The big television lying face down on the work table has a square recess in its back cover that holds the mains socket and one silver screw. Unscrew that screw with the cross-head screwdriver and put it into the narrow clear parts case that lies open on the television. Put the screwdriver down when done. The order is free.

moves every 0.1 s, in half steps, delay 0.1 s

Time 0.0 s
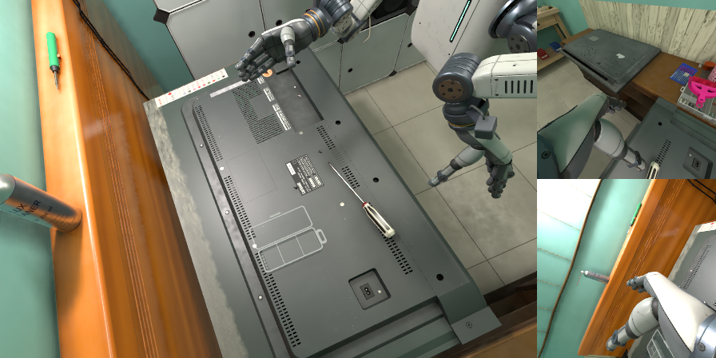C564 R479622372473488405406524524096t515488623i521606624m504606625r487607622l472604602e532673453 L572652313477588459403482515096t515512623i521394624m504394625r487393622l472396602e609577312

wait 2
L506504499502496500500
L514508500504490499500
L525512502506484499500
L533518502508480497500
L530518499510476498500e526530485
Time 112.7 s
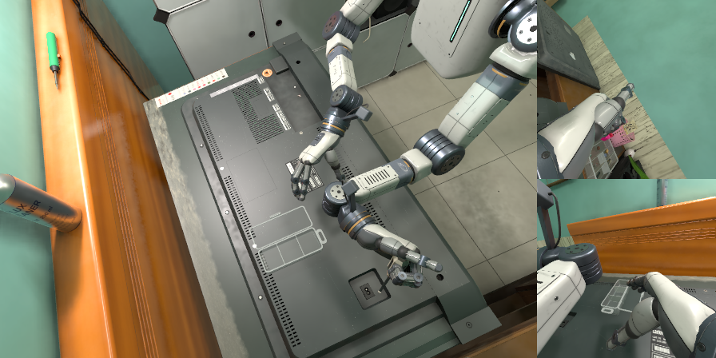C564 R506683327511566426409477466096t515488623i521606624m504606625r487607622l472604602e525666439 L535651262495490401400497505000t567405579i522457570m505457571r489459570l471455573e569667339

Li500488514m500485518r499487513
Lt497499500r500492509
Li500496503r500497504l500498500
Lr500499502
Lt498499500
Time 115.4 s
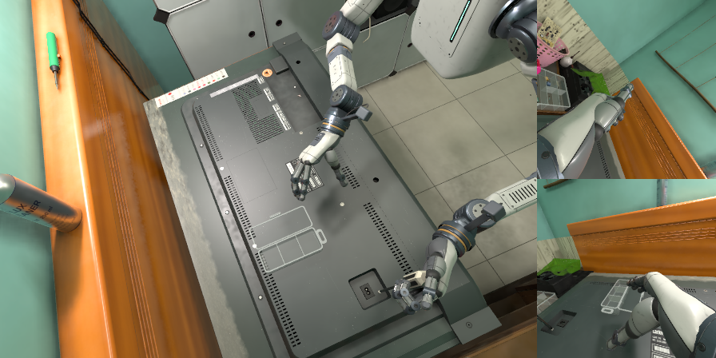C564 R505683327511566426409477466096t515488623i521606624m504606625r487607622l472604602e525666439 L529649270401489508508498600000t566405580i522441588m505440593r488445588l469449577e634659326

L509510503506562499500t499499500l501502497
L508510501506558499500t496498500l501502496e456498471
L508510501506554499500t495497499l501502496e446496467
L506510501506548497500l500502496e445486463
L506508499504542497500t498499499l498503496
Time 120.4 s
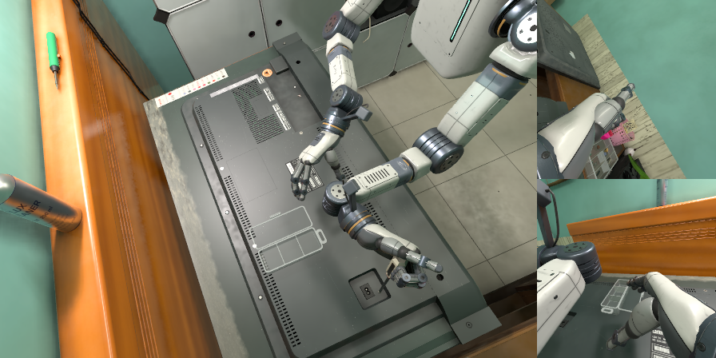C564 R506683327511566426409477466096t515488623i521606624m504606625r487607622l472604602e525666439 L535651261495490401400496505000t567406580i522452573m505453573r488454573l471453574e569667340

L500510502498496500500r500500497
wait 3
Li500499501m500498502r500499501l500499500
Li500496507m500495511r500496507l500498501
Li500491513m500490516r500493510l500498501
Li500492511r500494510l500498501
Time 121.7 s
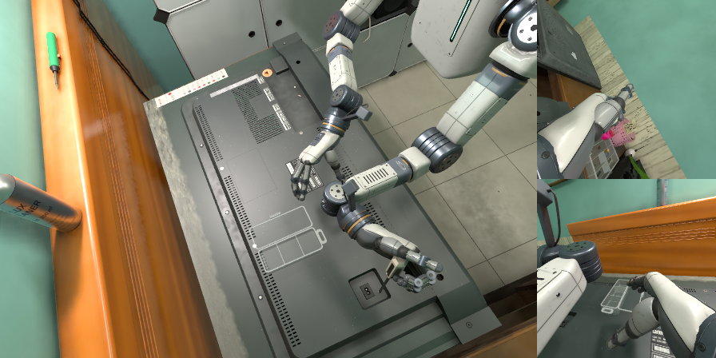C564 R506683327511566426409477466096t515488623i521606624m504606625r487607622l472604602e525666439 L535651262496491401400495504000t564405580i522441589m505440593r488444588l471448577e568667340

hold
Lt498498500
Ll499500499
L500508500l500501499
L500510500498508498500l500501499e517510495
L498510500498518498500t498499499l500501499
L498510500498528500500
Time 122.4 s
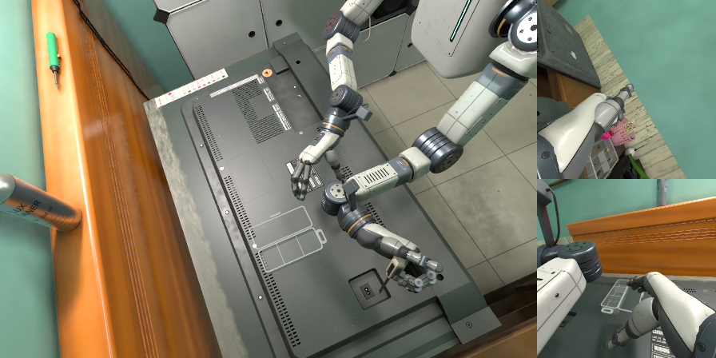C564 R506683327511566426409477466096t515488623i521606624m504606625r487607622l472604602e525666439 L535651262491491401400496509000t565404580i522441589m505440593r488444588l471448576e572669340

L496510503498536500500t497499500l500501499
L496510503498544498500
L496510503498548498500l500501499
L497510505498554500500e602520491
L497510505500560500500l500501499e614508480
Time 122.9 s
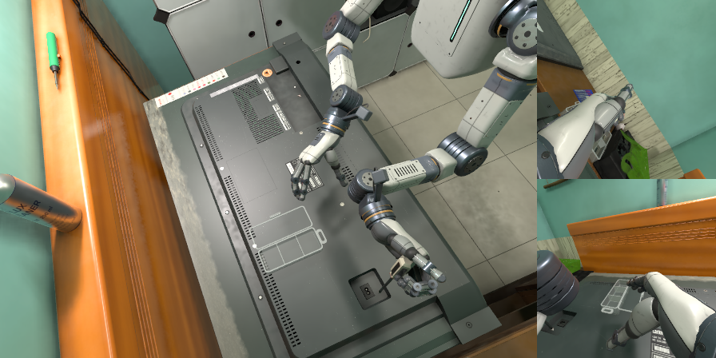C564 R506683327511566426409477466096t515488623i521606624m504606625r487607622l472604602e525666439 L532651262459491409409496541000t564405580i522441589m505440593r488444588l471448576e587675341

L499510504500564500500
L499510504500568502500
L499510506502572502500
L499510508502574502500t498498500
L499508508502574500500l499502498
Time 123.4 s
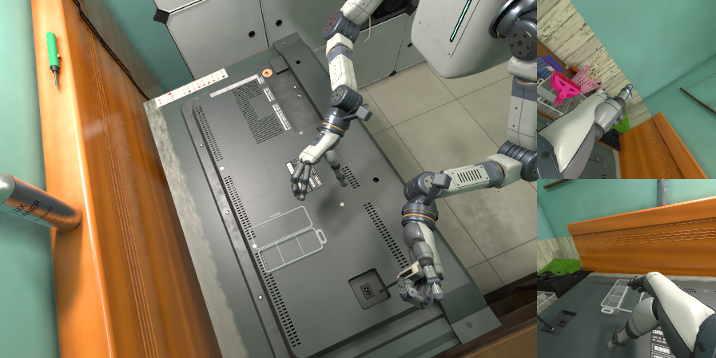C564 R506683327511566426409477466096t515488623i521606624m504606625r487607622l472604602e525666439 L530650266411490455455496589000t564404580i522441589m505440593r488444588l471449577e625668331

L501508506502572500500
L503508506504570499500t498499500
L505510505506568499500l501501497
L507510505506566499500
L509510503506562499500l501501496
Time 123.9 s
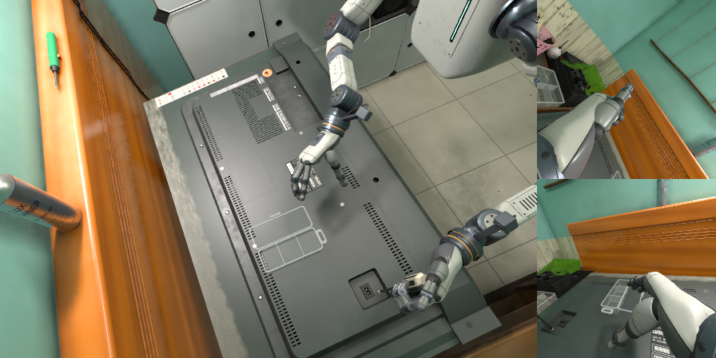C564 R506683327511566426409477466096t515488623i521606624m504606625r487607622l472604602e525666439 L529649271401490514514498599000t565404580i522441589m505440593r488444588l469449578e635658326

L508510501506556499500t498499499l501502496e458496469
L508510501506552499500l501502496e447494464
L506510501506548497500t497499499l501503496e445486461
L506510499505542495500l500503496
L506508499505534495500l499503496
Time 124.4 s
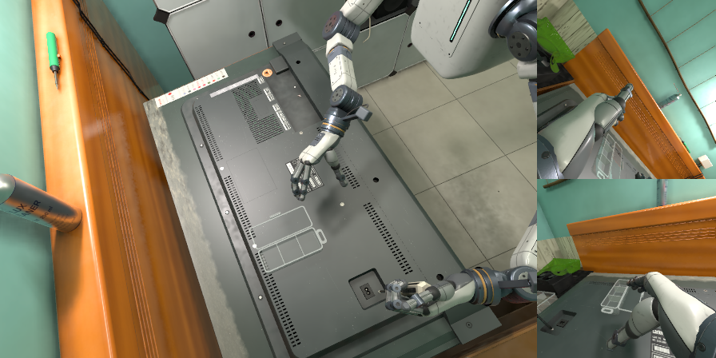C564 R505683327511566426409477466096t515488623i521606624m504606625r487607622l472604602e525666439 L531649274422489561562499579000t564404579i522441589m505440593r488444588l470448576e623657318

L506508497505526495500l497504496
L504508497t499499501l497504496
L504508497l497504496
L502508498503502493500t497498500l497504496
Lt497498500l497504496
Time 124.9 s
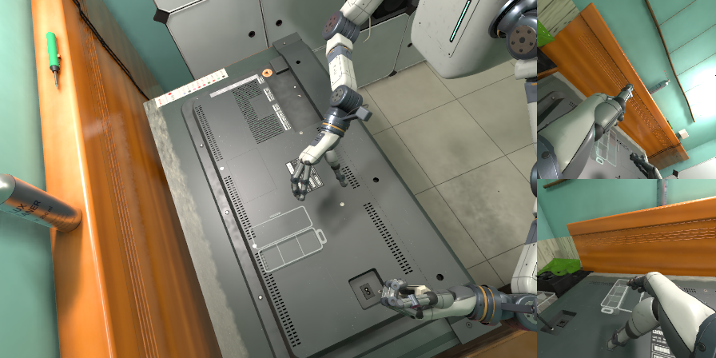C564 R506683327511566426409477466096t515488623i521606624m504606625r487607622l472604602e525666439 L532649275434488574575499566000t565405580i522441589m505440593r488444588l472448576e615653313

Ll497504496
L502510498t499499500i500505490m500506488r500506489l498502498
Ll499499500
Li500506489m500506488r500506489
Lt499500500i500506489m500506488r500506488
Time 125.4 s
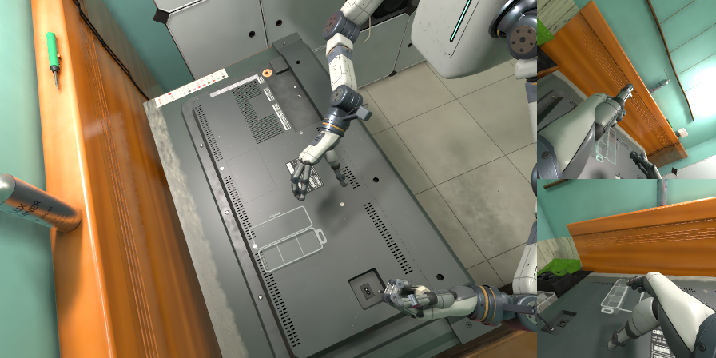C564 R506683327511566426409477466096t515488623i521606624m504606625r487607622l472604602e525666439 L533649275435489575576497565000t565404580i522446579m505446582r488449578l470450576e615652312

Lm500505490r500500501l500500499
Li501500500m500499500r500500499
Li500500499m500500499r500500499l500501499
Lr500500499
Lm500500498r500500498l500501498
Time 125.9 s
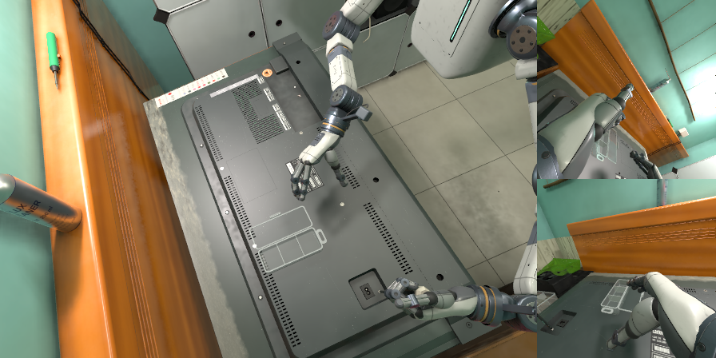C564 R506683327511566426409477466096t515488623i521606624m504606625r487607622l472604602e525666439 L533649275435489575576496565000t565405580i523450575m505450576r488452575l471450576e616652312

Lm500500498r500500498l500501498
hold
Li500501497m500501497r500501497
hold
hold
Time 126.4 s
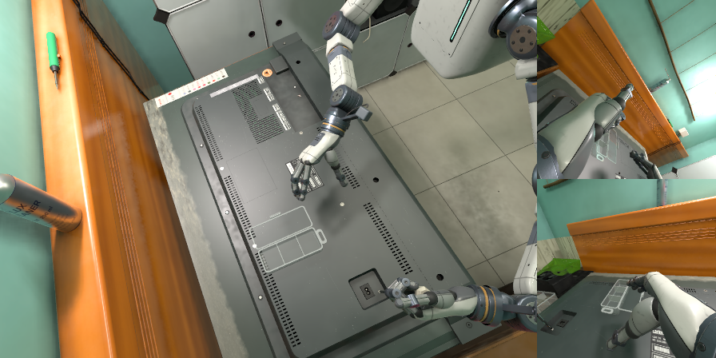C564 R506683327511566426409477466096t515488623i521606624m504606625r487607622l472604602e525666439 L533649275435489575576496565000t565405580i522451574m505450575r488453574l471451575e616652312

L496512499500484498500m500501497
L492512501498468498500i500501497e541538540
L490514502495452497500r500501497e552546556
L487514498495440497500m500500497e560534557
L487512498495440497500l500501499e557518547
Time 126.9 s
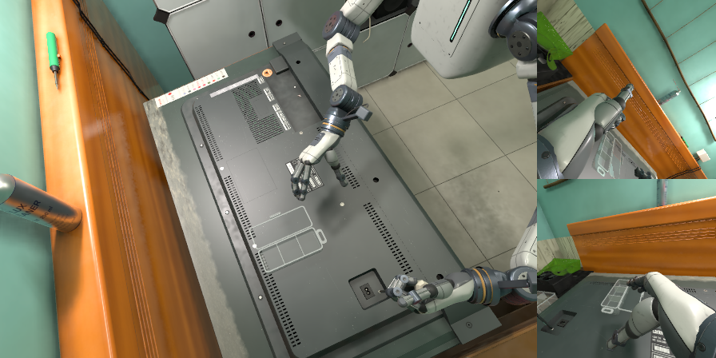C564 R506683327511566426409477466096t515488623i521606624m504606625r487607622l472604602e525666439 L530649275415492551552498586000t565405580i522452573m505452574r488454573l471451575e627659322

L489512496495442497500m500500497e546502531
L488512492496444499500i500500497m500500497l500501498e538482508
L488508492496446499500i500500497r500500497e527458481
L490508492496448499500m500500496
L492508489496450499500i500500497r500500497l500501499
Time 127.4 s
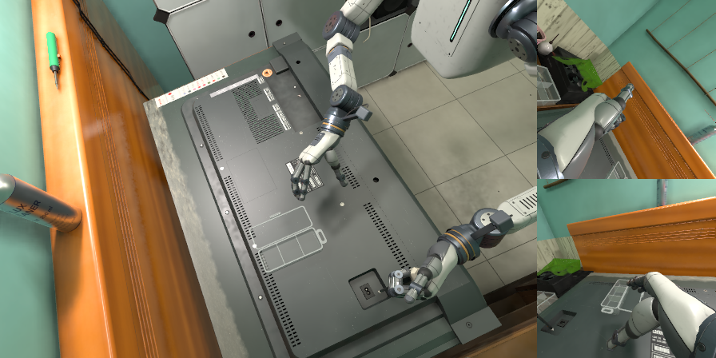C564 R506683327511566426409477466096t515488623i521606624m504606625r487607622l472604602e525666439 L526650273401495511511499599000t565405580i522453572m505453573r488455572l471453574e636653322

L494508487496454499500r500500497
L496508489496462499500m500500496l500501499
L498506490498478498500i500500497r500500497l500501498
L501502494
L503500493r500500497
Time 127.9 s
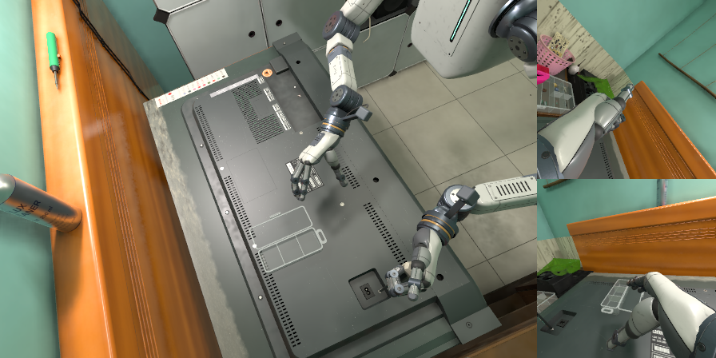C564 R505683327511566426409477466096t515488623i521606624m504606625r487607622l472604602e525666439 L524650271402497483483500599000t565405580i522454572m505454572r488457571l471455573e631650317

L505496495m500500496
L503492495i501500497r500500497
hold
L502492498
Li500500496r500500497
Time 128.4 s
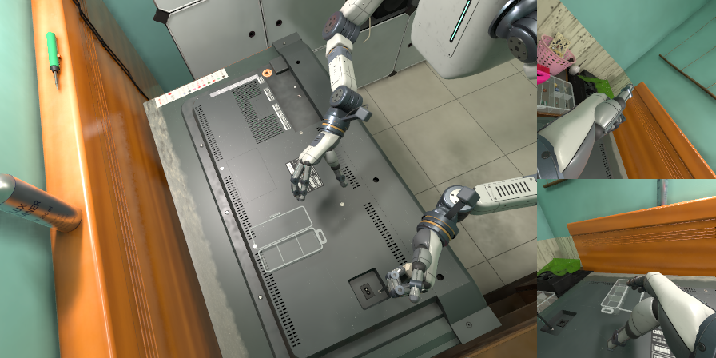C564 R505683326511566426409477466096t515488623i521606624m504606625r487607622l472604602e525666439 L524650270402495482482499598000t565405580i523454572m505455572r488457571l471455573e631651317

L502492500
Ll500501499
Lr500500497
L499494496501504494500
L497496494503508491500m500500496l500500499
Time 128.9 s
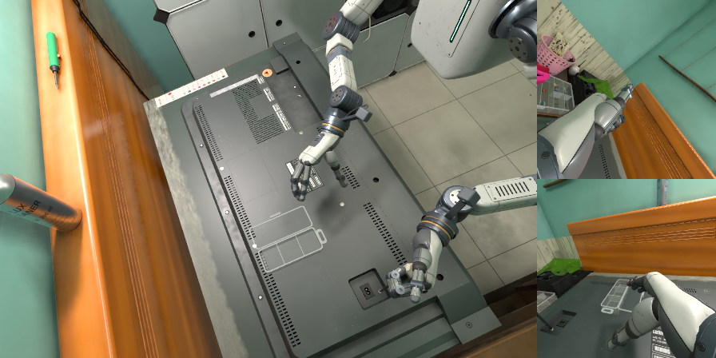C564 R505683326511566426409477466096t515488623i521606624m504606625r487607622l472604602e525666439 L524650270402495483483499599000t565405580i522455571m505455572r488458570l471456572e631651317

L495496495505508491500
L495498495505508491500
L495506495507510491500
L495510495507510493500i500500497
L495506495505510495500r500500498
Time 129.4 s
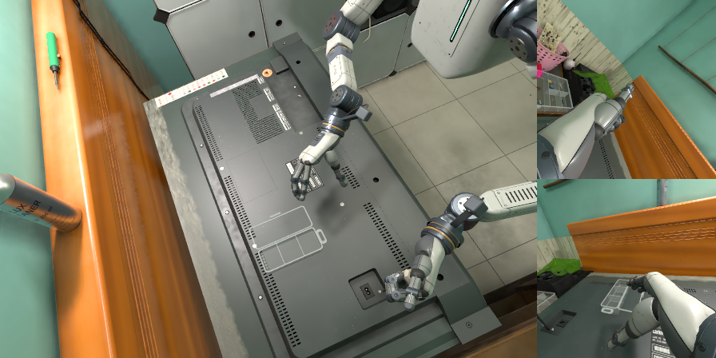C564 R505683326511566426409477466096t515488623i521606624m504606625r487607622l472604602e525665439 L522649268400500492492496600000t566405580i522455571m505455571r488458570l471456572e632644314

L495504495503508495500
Li500500499m500500499r500500499l500500499
Li500500498m500500498
Ll500500498
hold
L500498500i500500496m500499495r500500497
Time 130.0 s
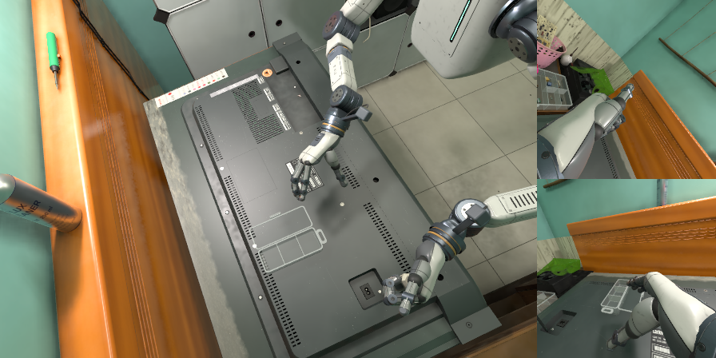C564 R505683326511566426409477466096t515488623i521606624m504606625r487607622l472604602e525666439 L521650268400502496496495600000t565405580i522455572m505455572r488458570l471456571e632643313

L500494500
L500492500
L498494500r500500497
L496496501498498500500i501500496
L494498501498494502500
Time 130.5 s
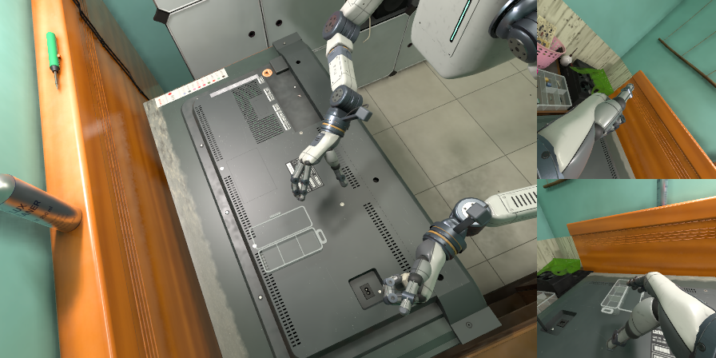C564 R505683326511566426409477466096t515488623i521606624m504606625r487607622l472604602e525666439 L521649268400502495495495600000t565405580i522455571m505456571r488458569l471456571e631642312

L494498501498494502500
L496498499498494500500
L496498499500496500500
hold
hold
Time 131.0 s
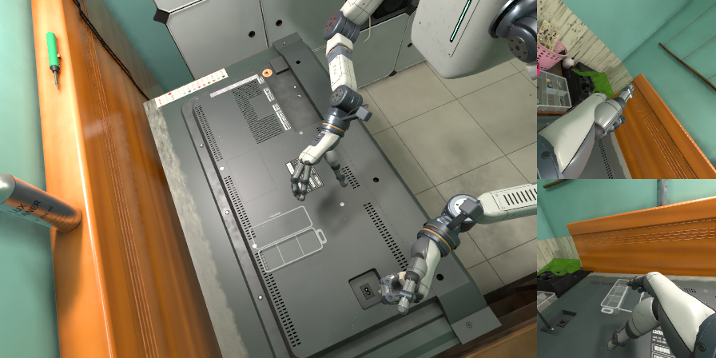C564 R505683326511566426409477466096t515488623i521606624m504606625r487607622l472604602e525666439 L520648268400501491491495599000t565405580i522456571m505456571r488459569l471456571e629643312

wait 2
L500502500
L500504502
L500504502498500502500
hold
L500502500
hold
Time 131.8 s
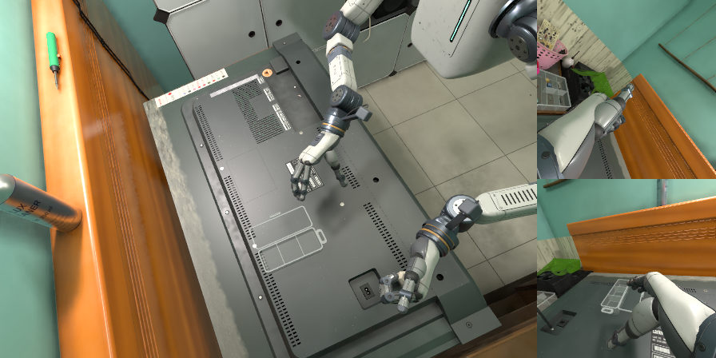C564 R505683326511566426409477466096t515488623i521606624m504606625r487607622l472604602e525666439 L520649268400499491491496600000t565405580i522456571m505456571r488459569l471456571e629645313

hold
hold
L500500498502500498500
L499500496
L500500498502500500500
hold
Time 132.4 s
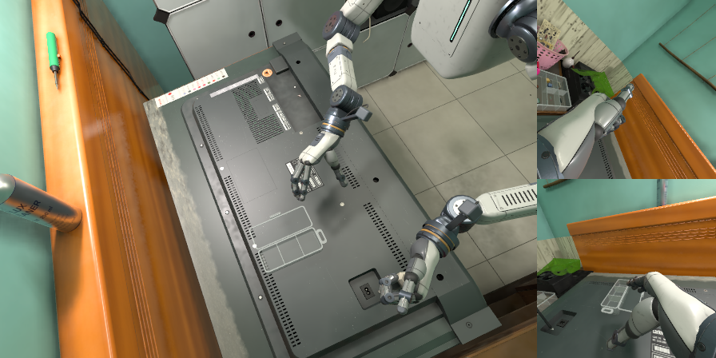C564 R505683326511566426409477466096t515488623i521606624m504606625r487607622l472604602e525666439 L520649268400500491491495599000t565405580i522456571m505456571r488459569l471456571e629644312

L500502500
L500504500
L500504500
L500504500
hold
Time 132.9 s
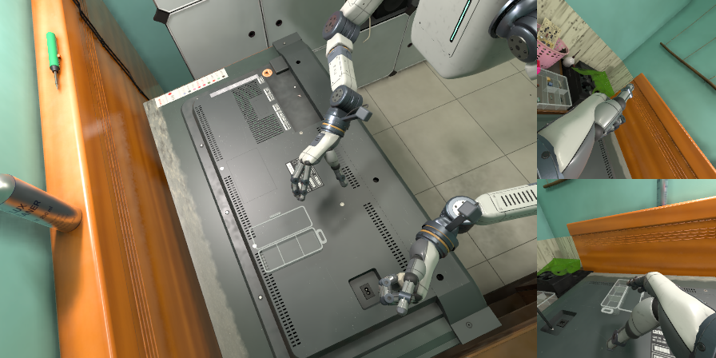C564 R505683326511566426409477466096t515488623i521606624m504606625r487607622l472604602e525666439 L520650268400500491491495599000t566405580i522456571m505456571r488459569l471456571e629645313

hold
L501506504502510498500
L501508508502518500500
L501508508500518500500
L503508504500512500500
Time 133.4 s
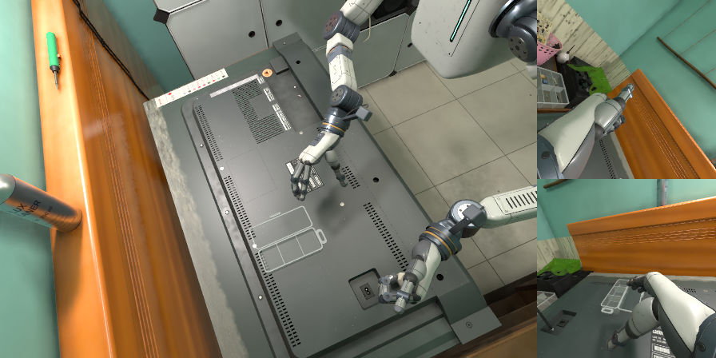C564 R506683327511566426409477466096t515488623i521606624m504606625r487607622l472604602e525666439 L520650269400500501501495600000t566405580i522456571m505456571r488459569l471456571e631644313

L501506496500494500500
L502506487500476500500
L502506487500470500500
L502504487500470502500
L502504487500474502500
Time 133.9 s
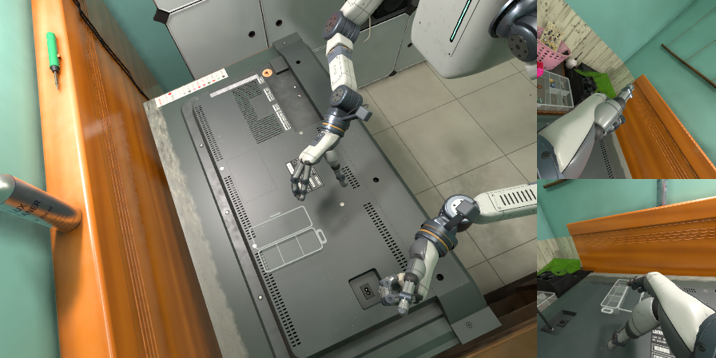C564 R506683327511566426409477466096t515488623i521606624m504606625r487607622l472604602e525666439 L520650266401500483483495598000t566405580i522456571m505456571r488459569l471456571e627645312

L501504492500482500500
L500504498500496500500r500500497
L501504504500508500500
L501504504500510500500
hold
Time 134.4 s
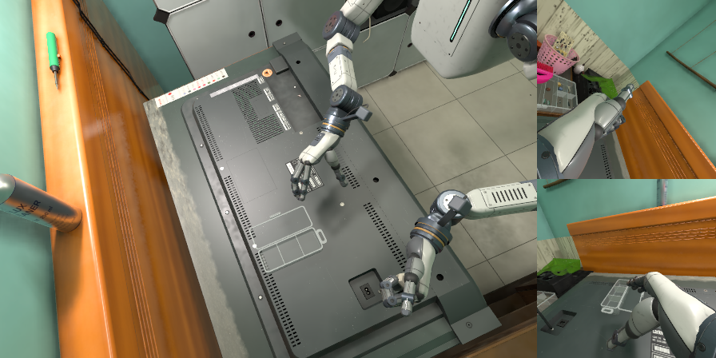C564 R506683327511566426409477466096t515488623i521606624m504606625r487607622l472604602e525666439 L520650266402501481481495598000t566405580i522456571m505455571r489459569l471456571e627646312

hold
hold
L500506502500508500500
L499506506500516500500
L499506508500522500500
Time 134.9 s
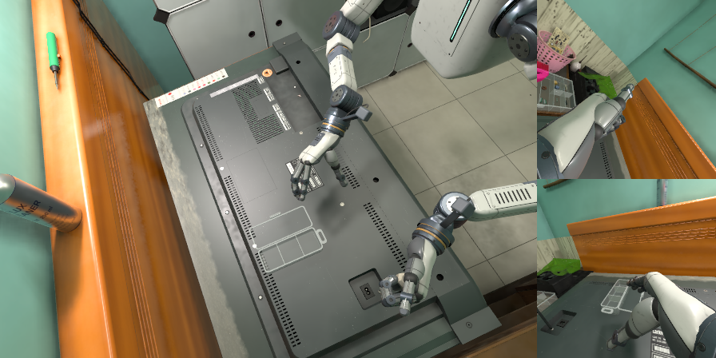C564 R506683327511566426409477466096t515488623i521606624m504606625r487607622l472604602e525666439 L520650267401501487487495599000t566405580i522456571m505455571r489459569l471456571e628644312

L500506510500526500500
L502506510502528500500
L502506510502528500500
L502506512502528500500
L504506511502528500500
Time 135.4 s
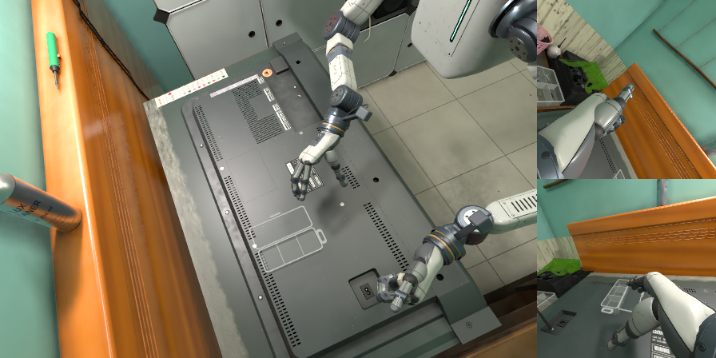C564 R506683327511566426409477466096t515488623i521606624m504606625r487607622l472604602e525666439 L520650271401501512512495599000t566405580i522456571m505455571r489459569l471456571e632644313

L506506511502528500500
L506506511502524500500
L503506504500510500500
L502506498500496502500
L500506498
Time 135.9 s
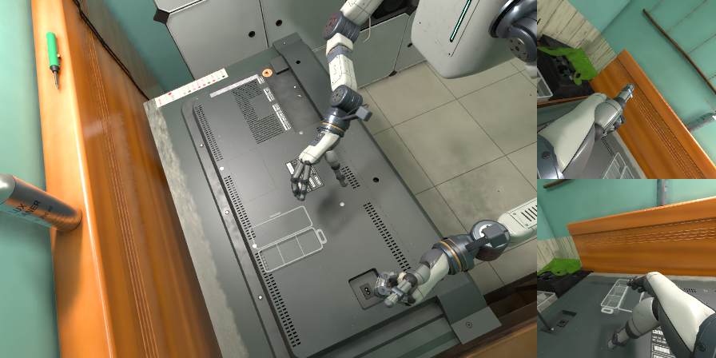C564 R506683327511566426409477466096t515488623i521606624m504606625r487607622l472604602e525666439 L520650273403501526526495596000t566405580i522456571m505455571r489459569l471456571e632647316

hold
hold
hold
hold
hold
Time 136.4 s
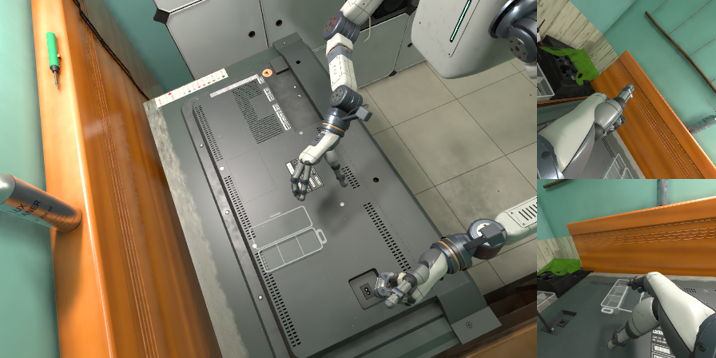C564 R506683326511566426409477466096t515488623i521606624m504606625r487607622l472604602e525666439 L520650273403500524524494597000t566405580i522456571m505456571r489459569l471456571e632648316

L500496500
L500492500
L500490500
L500492500
L500494502498500500500
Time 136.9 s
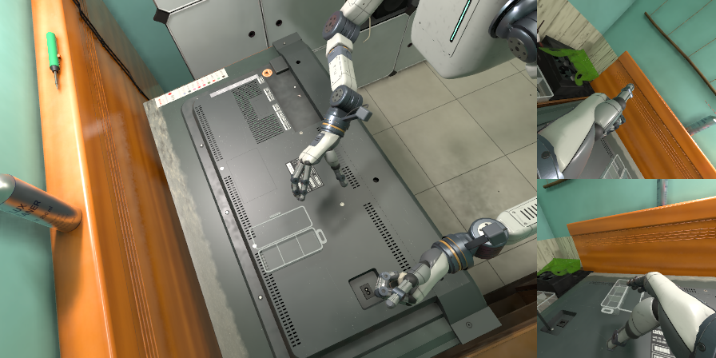C564 R505683326511566426409477466096t515488623i521606624m504606625r487607622l472604602e525666439 L520649273403500524524494597000t566405580i522456571m505456571r489459569l471456571e632647315

L500498502496500503500
hold
L500502500
hold
hold
hold
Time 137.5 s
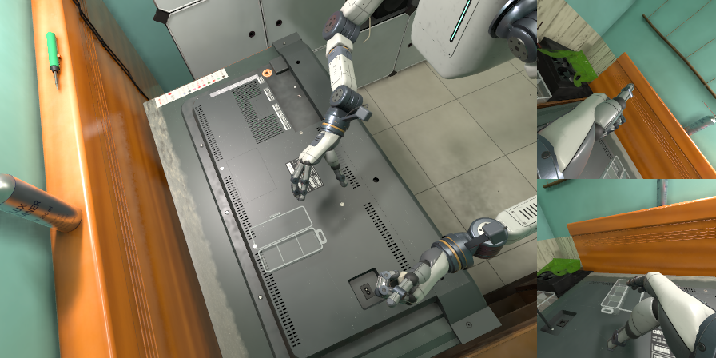C564 R505683326511566426409477466096t515488623i521606624m504606625r487607622l472604602e525666439 L520649273403499524524496597000t566405580i522456571m505456571r489459569l471456571e632649316

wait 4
L500502500
L500504500
L500506500
L500506500
hold
hold
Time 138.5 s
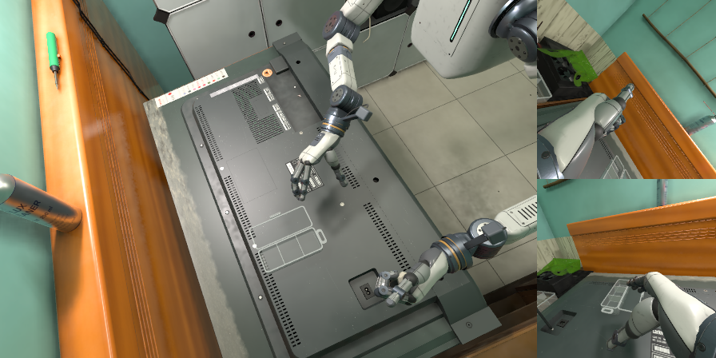C564 R506683327511566426409477466096t515488623i521606624m504606625r487607622l472604602e525666439 L520649273403499524524497597000t566405580i522456571m505456571r489459569l471456571e632649317

L500506500
L498506498500498500500
L497506496500492500500
L497506494500486502500
L499506492500484502500l500500499
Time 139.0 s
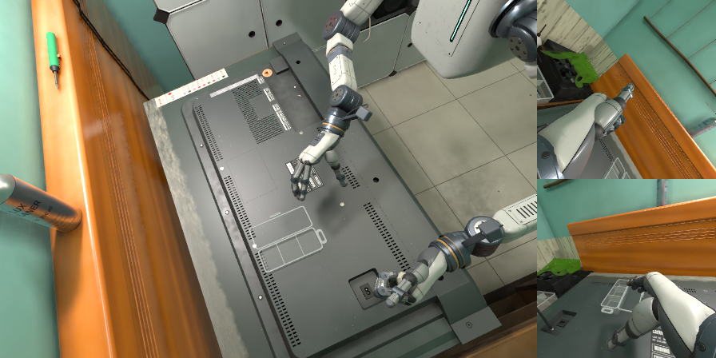C564 R506683327511566426409477466096t515488623i521606624m504606625r487607622l472604602e525666439 L520649272402499519519497598000t566405580i522456571m505456571r489459569l471456571e632648316

L499506494500488500500
L500506502502504500500
L504506510502522502500
L506506511502530502500
L504506511502530502500
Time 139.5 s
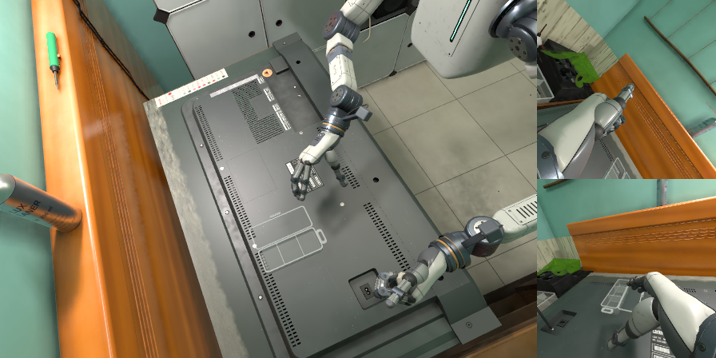C564 R506683327511566426409477466096t515488623i521606624m504606625r487607622l472604602e525666439 L520649273404499527527496596000t566406580i522456571m505455571r489459569l471456571e631650317

L503506508500514502500
L500506500500496500500
L499506494502486500500
L499506494500484502500
L499506496500490502500
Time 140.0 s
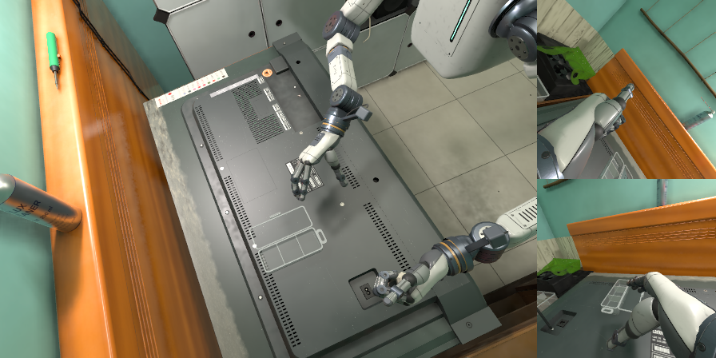C564 R506683327511566426409477466096t515488623i521606624m504606625r487607622l472604602e525666439 L520649273403499526526497597000t566406580i522456571m505456571r489459569l471456571e631650317

hold
hold
hold
L501506504502506502500
L503506506502514500500
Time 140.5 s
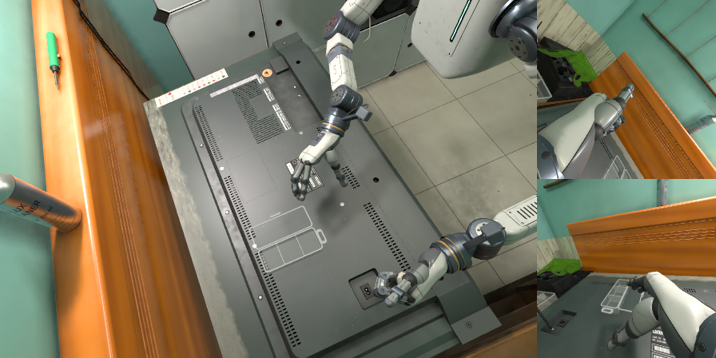C564 R506683327511566426409477466096t515488623i521606624m504606625r487607622l472604602e525666439 L520649273404499526526496596000t566406580i522456571m505456571r489459569l471456571e631650317

L503506508502520500500
L504506510502522502500
L504506510502522502500
L503506508502518500500
L502506502502504500500
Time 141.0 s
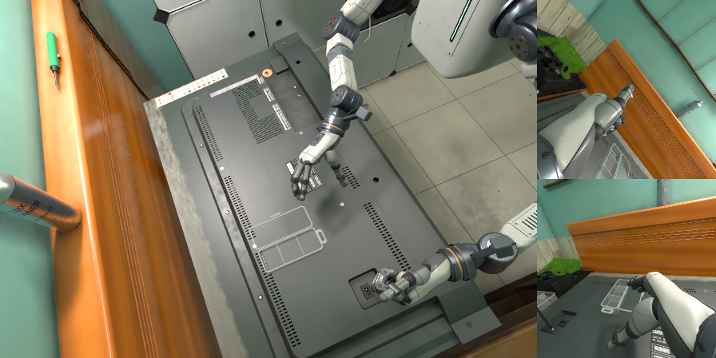C564 R506683327511566426409477466096t515488623i521606624m504606625r487607622l472604602e525666439 L521649276410500543543497590000t566406580i522456571m505455571r489459569l471456571e628653318

L499506496502490502500
hold
hold
L500506500502498500500
hold
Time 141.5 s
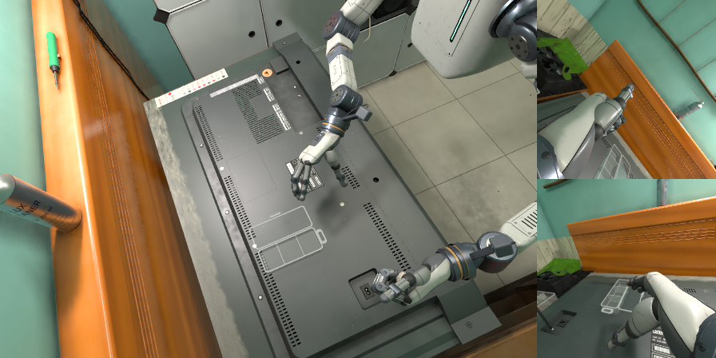C564 R506683327511566426409477466096t515488623i521606624m504606625r487607622l472604602e525666439 L521649275408499539539497592000t566406580i522456571m505456571r489459569l471456571e629653318

hold
L502506502502508502500
L503506506502516502500
L505506507502520500500
L506506509502522500500
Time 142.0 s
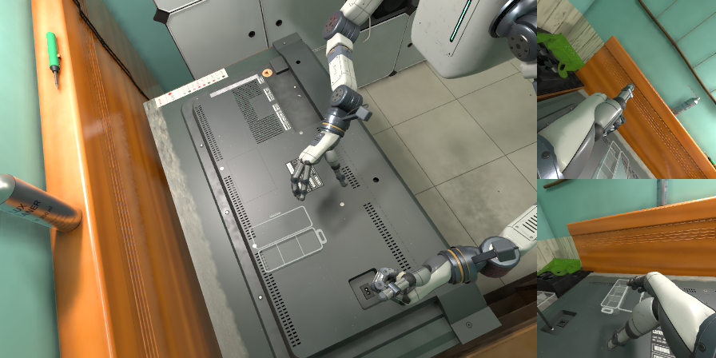C564 R506683327511566426409477466096t515488623i521606624m504606625r487607622l472604602e525666439 L521649277412500548548497588000t566406580i522456571m505455571r489459569l471456571e627654318

L505506507502522500500
L505506505504516499500
L502506502502504500500
L498506498502492502500
L497506496502490502500
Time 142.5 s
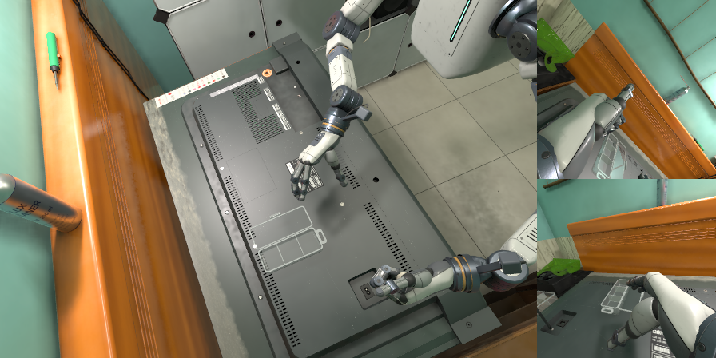C564 R506683327511566426409477466096t515488623i521606624m504606625r487607622l472604602e525666439 L522649278416499555555497584000t566406580i522456571m505456571r489459569l471456571e625654317

hold
hold
hold
L501506504502508500500
L503506506502516500500
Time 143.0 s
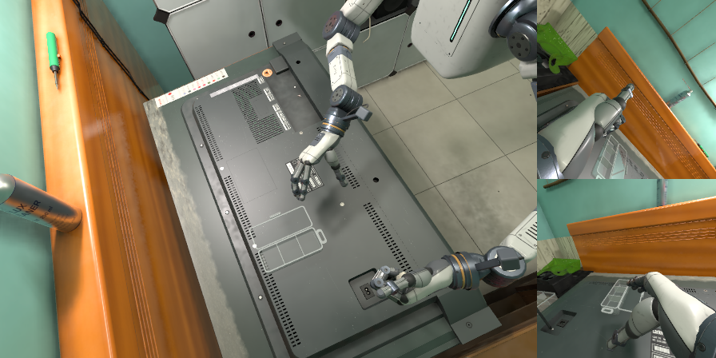C564 R506683327511566426409477466096t515488623i521606624m504606625r487607622l472604602e525666439 L522649278416500555555497584000t566406580i522456571m505455571r489459569l471456571e625654317

L505506505502520500500
L505506507504522501500
L505504507504520501500
L505506505502516500500
L500506502502504500500
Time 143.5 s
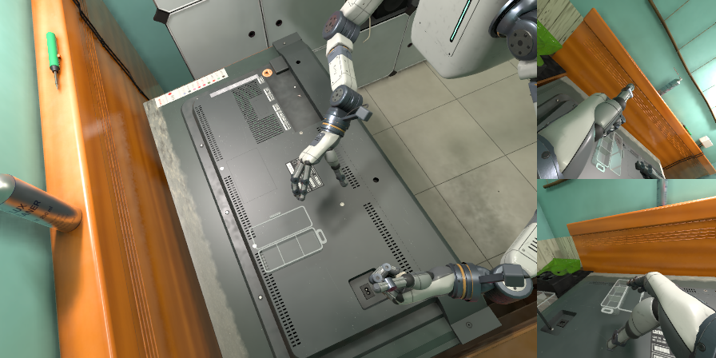C564 R506683327511566426409477466096t515488623i521606624m504606625r487607622l472604602e525666439 L524649280427500569569497573000t566406580i522456571m505455571r489459569l471456571e621653314

L498506498502492500500
hold
L500506498502496502500
hold
hold
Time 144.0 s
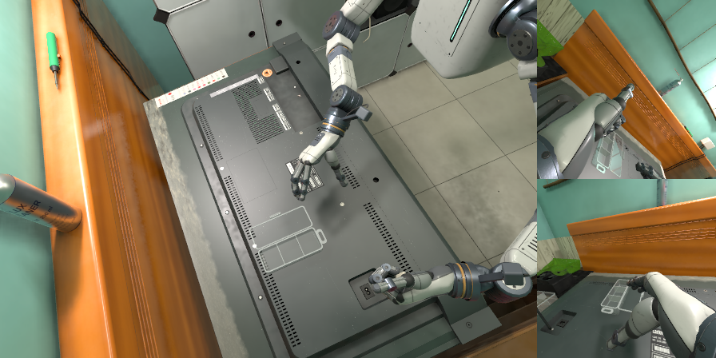C564 R506683327511566426409477466096t515488623i521606624m504606625r487607622l472604602e525666439 L523649280424499566566497575000t566406580i522456571m505456571r489459569l471456571e622654315

L498506500
hold
L496506499
L496506499
L496506499502492500500
L495506497502484502500r500500497l500500499
